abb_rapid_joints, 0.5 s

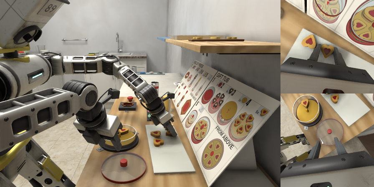R joints 92 74 -91 132 -86 60 -6, 367 -175 120, 23 45 -86, 89 -45 0, 45. L joints 90 12 -108 72 -117 67 85, 607 63 25, 50 13 -86, 25 -97 0, 41. Torso joints 339. Base. Camera 424 -673 424, 6 95 -29, 100 -7 0
T_ROB_R: MoveAbsJ [92.5,74.0,-90.9,132.1,-85.5,60.5,-5.5], vmax, fine, tool0;
T_ROB_R: g_MoveTo 45.2;
T_ROB_L: MoveAbsJ [90.1,11.6,-108.2,72.0,-116.7,67.1,85.4], vmax, fine, tool0;
T_ROB_L: g_MoveTo 41.2;
Set_torso [338.6];
Set_base [0.0,0.0,0.0];

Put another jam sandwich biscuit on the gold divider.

T_ROB_R: MoveAbsJ [92.5,74.1,-90.9,132.2,-85.5,60.5,-5.5], vmax, fine, tool0;
T_ROB_L: MoveAbsJ [93.8,13.8,-107.4,77.9,-115.0,69.9,86.1], vmax, fine, tool0;
T_ROB_L: g_MoveTo 38.3;
Set_base [-0.2,0.0,0.0];
